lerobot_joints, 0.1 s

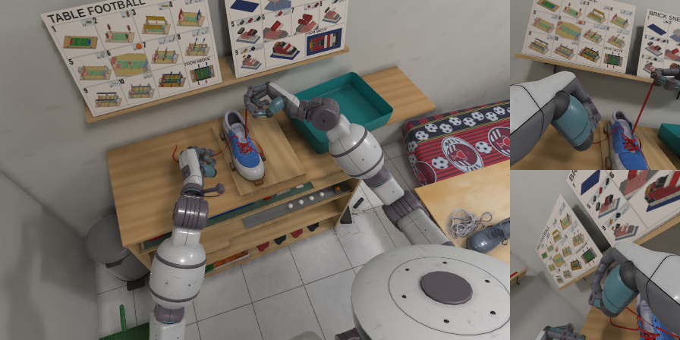R joints 80 23 -26 100 69 -43 58, 853 34 1085, 3 98 -17, 99 0 17, 0, tips 25 50 134, 30 65 136, 9 56 79. L joints 59 37 -13 124 30 -56 66, 791 181 982, 52 -62 -59, -85 -33 -40, 0, tips 30 -55 100, 26 -60 154, 8 -55 93. Torso joints 315. Base. Camera 176 271 1826, 51 -20 -84, -37 -93 0
{"right_j1.pos": 79.6, "right_j2.pos": 23.1, "right_j3.pos": -26.2, "right_j4.pos": 100.3, "right_j5.pos": 68.5, "right_j6.pos": -42.7, "right_j7.pos": 58.5, "right_grip.pos": 0, "right_thumb_x.pos": 25.4, "right_thumb_y.pos": 50.3, "right_thumb_z.pos": 134.4, "right_index_x.pos": 29.6, "right_index_y.pos": 64.9, "right_index_z.pos": 136.1, "right_middle_x.pos": 8.8, "right_middle_y.pos": 55.9, "right_middle_z.pos": 78.6, "left_j1.pos": 59.3, "left_j2.pos": 37.2, "left_j3.pos": -13.0, "left_j4.pos": 123.7, "left_j5.pos": 29.7, "left_j6.pos": -56.3, "left_j7.pos": 65.7, "left_grip.pos": 0, "left_thumb_x.pos": 29.6, "left_thumb_y.pos": -54.6, "left_thumb_z.pos": 99.7, "left_index_x.pos": 25.7, "left_index_y.pos": -60.0, "left_index_z.pos": 153.7, "left_middle_x.pos": 8.5, "left_middle_y.pos": -54.7, "left_middle_z.pos": 93.1, "t1.pos": 315.0, "forward.pos": 0.0, "left.pos": 0.0, "turn_left.pos": 0.0}

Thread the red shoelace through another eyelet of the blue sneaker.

{"right_j1.pos": 78.0, "right_j2.pos": 21.0, "right_j3.pos": -24.2, "right_j4.pos": 100.0, "right_j5.pos": 73.9, "right_j6.pos": -37.7, "right_j7.pos": 57.6, "right_grip.pos": 0, "right_thumb_x.pos": 25.4, "right_thumb_y.pos": 61.5, "right_thumb_z.pos": 128.1, "right_index_x.pos": 30.0, "right_index_y.pos": 54.4, "right_index_z.pos": 129.9, "right_middle_x.pos": 8.9, "right_middle_y.pos": 55.1, "right_middle_z.pos": 79.3, "left_j1.pos": 59.3, "left_j2.pos": 37.2, "left_j3.pos": -13.0, "left_j4.pos": 123.7, "left_j5.pos": 29.7, "left_j6.pos": -56.3, "left_j7.pos": 65.7, "left_grip.pos": 0, "left_thumb_x.pos": 29.7, "left_thumb_y.pos": -54.7, "left_thumb_z.pos": 99.3, "left_index_x.pos": 25.5, "left_index_y.pos": -59.3, "left_index_z.pos": 153.5, "left_middle_x.pos": 8.5, "left_middle_y.pos": -54.8, "left_middle_z.pos": 93.1, "t1.pos": 315.1, "forward.pos": 0.2, "left.pos": 0.0, "turn_left.pos": 0.0}
